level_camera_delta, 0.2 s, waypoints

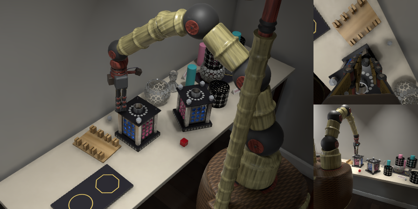R -102 1109 1288, 1 100 1, -32 0 95, 21. Base. Camera 2056, 3 65 76, 100 -5 0

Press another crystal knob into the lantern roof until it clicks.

R500499500500500500512 B500500500
